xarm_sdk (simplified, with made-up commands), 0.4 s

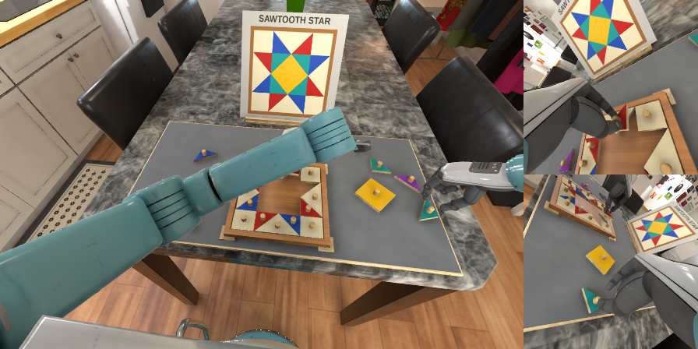R 449 -339 975, 1 0 -100, 59 81 0, 10, tips 15 29 124, 15 65 125, 6 43 74. L 510 -18 982, 3 2 -100, -89 -45 -3, 0, tips 15 -36 124, 16 -58 125, 7 -45 63. Base. Camera 123 9 1418, 62 8 -78, 13 -99 0
right.set_servo_cartesian([449.4, -339.2, 974.6, 179.7, 0.4, 143.8])
right.set_gripper_position(90)
right.move_thumb(15.4, 29.0, 124.2)
right.move_index(15.4, 65.1, 125.4)
right.move_middle(6.3, 43.3, 74.2)
left.set_servo_cartesian([509.6, -18.3, 982.2, -178.3, 0.1, -63.4])
left.set_gripper_position(1)
left.move_thumb(15.3, -36.1, 123.9)
left.move_index(16.0, -57.8, 125.3)
left.move_middle(6.7, -44.7, 63.1)
base.move(0.0, 0.0, 0.0)

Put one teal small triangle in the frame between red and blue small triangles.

right.set_servo_cartesian([449.4, -343.6, 970.8, 179.8, 0.4, 144.8])
right.move_thumb(15.3, 29.1, 124.2)
right.move_index(15.3, 64.9, 125.3)
right.move_middle(6.3, 43.5, 73.5)
left.set_servo_cartesian([508.6, -22.7, 981.9, -178.2, 0.3, -63.0])
left.set_gripper_position(0)
left.move_thumb(16.3, -41.1, 122.9)
left.move_index(17.0, -52.8, 123.3)
left.move_middle(6.7, -44.7, 63.5)
base.move(-0.1, 0.1, 0.0)
